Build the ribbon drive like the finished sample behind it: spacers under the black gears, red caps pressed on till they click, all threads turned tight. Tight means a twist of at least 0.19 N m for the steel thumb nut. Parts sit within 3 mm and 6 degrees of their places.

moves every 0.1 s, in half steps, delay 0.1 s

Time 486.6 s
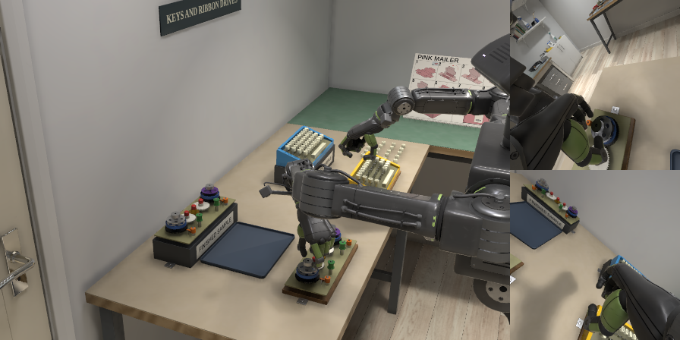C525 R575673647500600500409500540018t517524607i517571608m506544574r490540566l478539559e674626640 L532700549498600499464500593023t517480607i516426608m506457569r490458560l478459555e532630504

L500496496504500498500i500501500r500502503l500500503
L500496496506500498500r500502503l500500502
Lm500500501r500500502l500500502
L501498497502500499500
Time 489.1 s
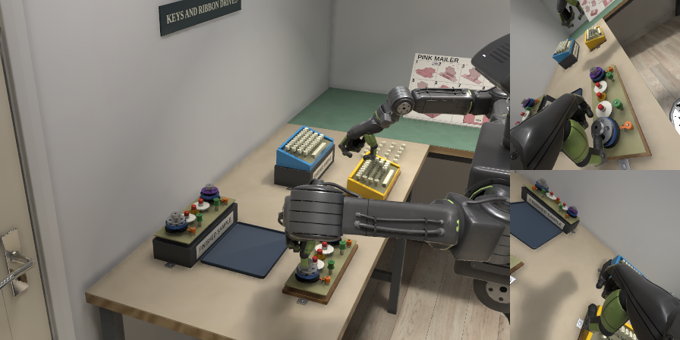C525 R575673647500600500409500540018t517524607i517571608m506544574r490540566l478539559e674626640 L530700549500600501487501401023t516480606i516427608m506457574r490460566l479461559e524613459

L503500497499460498500e495538478
L498500496500460500500e494558470
L496498495500462500500e496560476
L498500496500460500500e497556484
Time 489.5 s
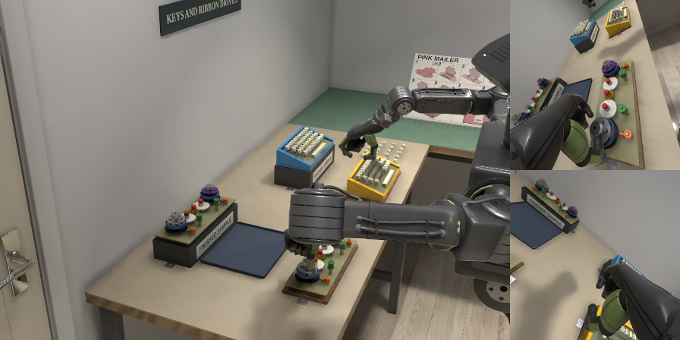C525 R575672647500600500409500540018t517524607i517571608m506544574r490540566l478539559e674626640 L531700549500600501516501401023t516480606i516427608m506457574r490460566l479461559e523618455

L502500495500438500500
L502498495500414500500
L500498496500400500500
L501498497500394500500e499538579
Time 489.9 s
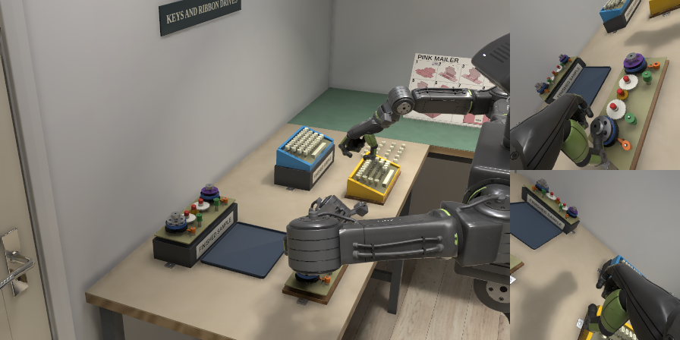C525 R575672646500600500409500540018t517524607i517571608m506544574r490540566l478539559e674626640 L530700548501600501559501419023t516480606i516427608m506457574r490460566l479461559e523629456

L505500496500392500500e502522597
L505500496498392501500
L505498496498410501500e512520584
L505496496497438499500e510502559
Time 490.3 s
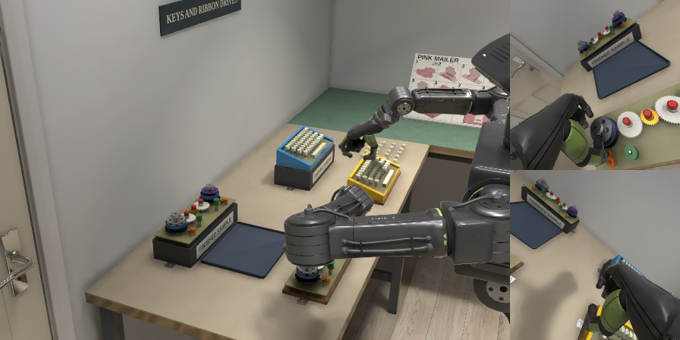C525 R575673647500600500409500540018t517524607i517571608m506544574r490540566l478539559e674626640 L530700548500600503599500486023t516480606i516427608m506457574r490460566l479461559e523637474

L503498497497464499500e506490539
L501498497498482501500
L501498497500492500500e503494512
L501498497e502494506
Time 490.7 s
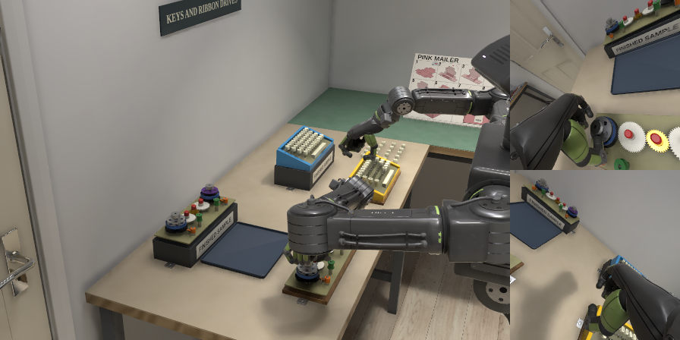C525 R575673647500600500409500540018t517524607i517571608m506544574r490540566l478539559e673627640 L531700548500600502598500518023t516480606i516427608m506457574r490460566l479461559e525636482

Le502496504
hold
hold
hold
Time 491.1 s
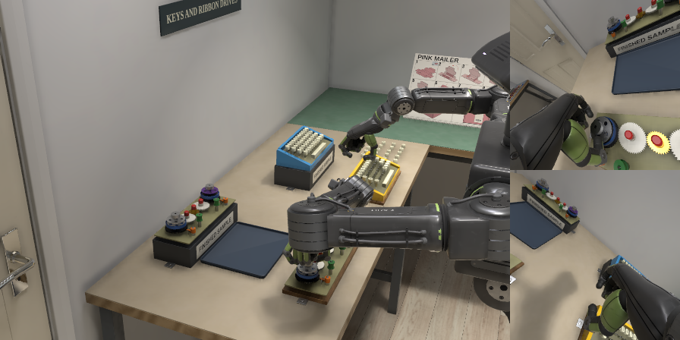C525 R575673647500600500409500540018t517524607i517571608m506544574r490540566l478539559e674626640 L531700548500600502598500519023t516480606i516427608m506457574r490460566l479461559e525636483

hold
hold
L501500497500504500500t501496500i501505500
L503500497500508500500
L503500497500508500500t501495500i501505500
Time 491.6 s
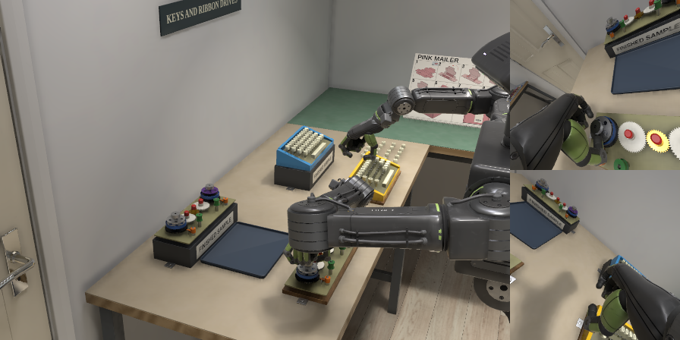C525 R575673647500600500409500540018t517524607i517571608m506544574r490540566l478539559e674626640 L531700548500600502599500517020t517478606i517429608m506457574r490460566l479461559e525635483

L501498497500506500500i500505500
L501498497500506500500t500498500i500505500
L501498497500508500500t500498500i500505500
L501498497500508500500t500497500i501505500
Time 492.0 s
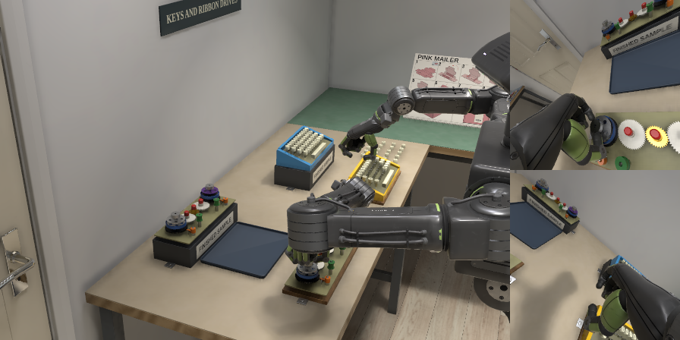C525 R575672647500600500409500540018t517524607i517571608m506544574r490540566l478539559e674626640 L531700548500600501599500512013t517474606i517435608m506457574r490460566l479461559e524635482

L501498497500512500500t500497500i500499500
L500500500501532502500t500496500i500499500
L500500500501556502500t500498499i500505498e490480456
L498498496500580500500t501491496i502514494m500500498r500500498l500500498
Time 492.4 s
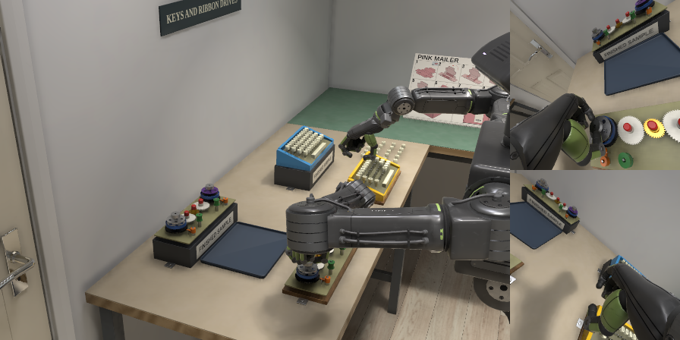C525 R575673647500600500409500540018t517524607i517571608m506544574r490540566l478539559e674626640 L531700548500600501600500493010t517471606i518435608m506457574r490460566l479461559e524634479

L497498497502598499500t502484492i504520489m500500497r500500497e491468413
L497500499502606499500t502481490i504520488m500500497l501500497e495464413
L500498500501606502500t502479490i505521488m500500497r500500497
L501498502501598502500i504521488m500500497r500500497l501499498e504460448
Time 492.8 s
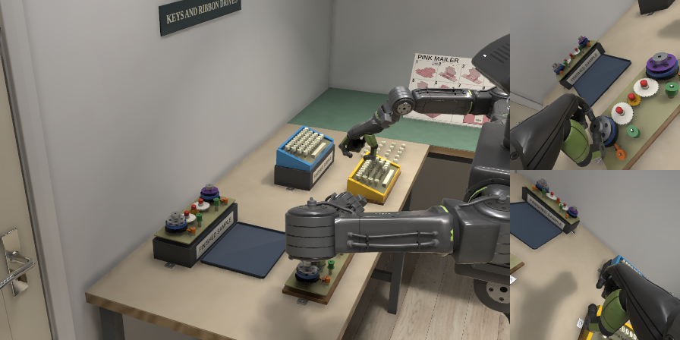C525 R575672646500600500409500540018t517524607i517571608m506544574r490540566l478539559e674626640 L531700548500600501570501428009t518471606i518437608m506457571r490460563l479461557e522627462

L501500502502590499500m500500497l500500498
L501500502502574499500m500500497r500500497l500500498e505442502
L503498501503552501500
L503498501501538502500m500500497r500499497l500499498
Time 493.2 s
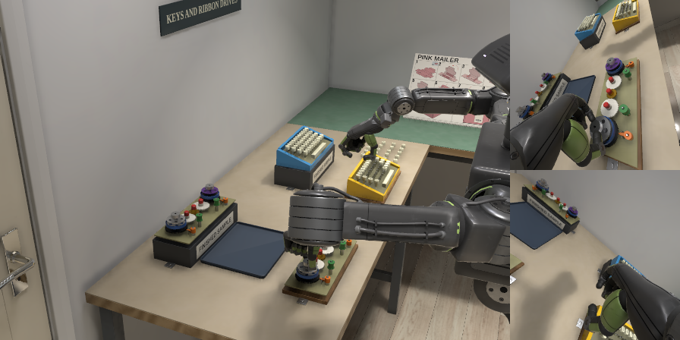C525 R575673646500600500409500540018t517524607i517571608m506544574r490540566l478539559e674626640 L531700548500600501516501401009t518471607i518437609m506457567r490460560l479460554e523616456

L501498502500534500500
L501498502500532500500
L501498502503532501500t502479489m500499498r499499498l500499498
L503498501503536501500
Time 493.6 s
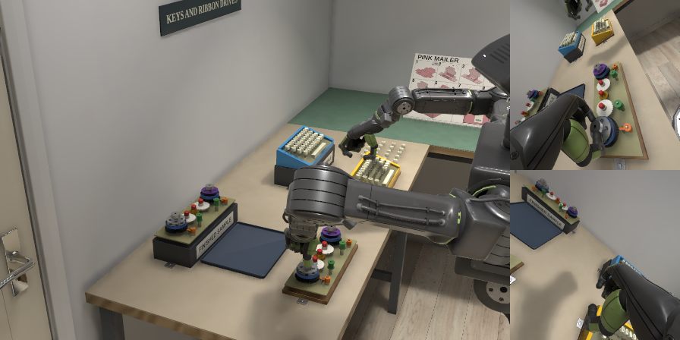C525 R575672647500600500409500540018t517524607i517571608m506544574r490540566l478539559e674627640 L530700548500600501491501400009t518471607i518437609m506457565r490459557l479459552e524608461

L503498501500548500500
L503498501500558500500t502479488m500499499r500498499
L504498500502562499500
L504496500502576499500e497552534
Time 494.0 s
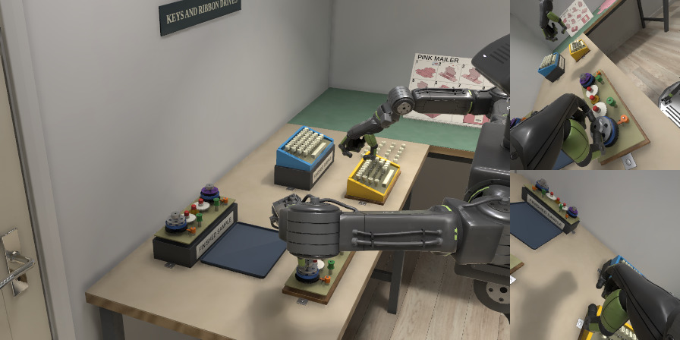C525 R575672646500600500409500540018t517524607i517571608m506544574r490540566l478539559e674627640 L530700549499600501456501410010t518471607i518437609m506455563r490457556l478458551e523623457

L505496502500594500500
L505496502501606502500e503532584
L507496501503608501500
L506496499500608500500e514510605
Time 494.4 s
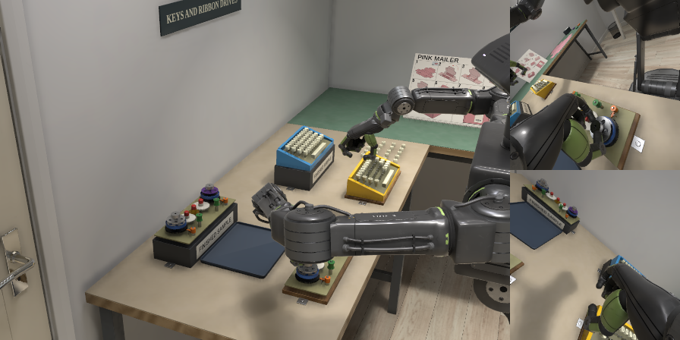C525 R575672646500600500409500540018t517524607i517571608m506544574r490540566l478539559e674626640 L531701549499600502409500459010t518471607i518437609m506455562r490457555l478458551e522632468

L506496499500608500500
L506496499501610502500e525498600
L506496499499610503500
L506496498499608503500e529488579
